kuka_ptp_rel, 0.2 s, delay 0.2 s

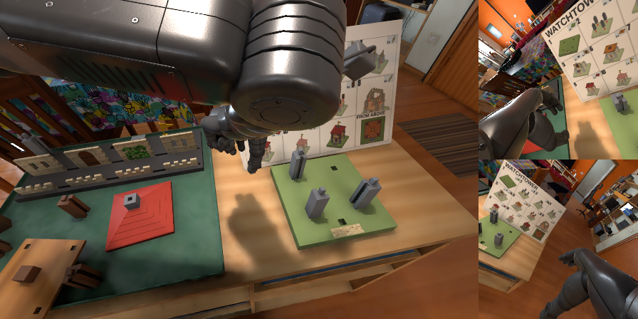R joints 150 81 -78 100 -79 104 -169, 430 -432 306, 0 0 -100, 98 22 0, 96, tips 15 -12 123, 21 106 124, 4 106 125, -13 107 122, -28 104 102. L joints 146 19 -100 113 93 -102 125, 482 61 163, -1 1 -100, -80 -61 0, 39, tips 15 -20 124, 24 -74 125, 6 -74 125, -10 -40 66, -22 -39 58. Torso joints 87. Base. Camera 251 14 420, 65 16 -74, 17 -98 -6

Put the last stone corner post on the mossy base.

L: PTP_REL {A1 0.64, A2 6.36, A3 -2.51, A4 1.57, A5 -1.27, A6 -1.46, A7 0.09}
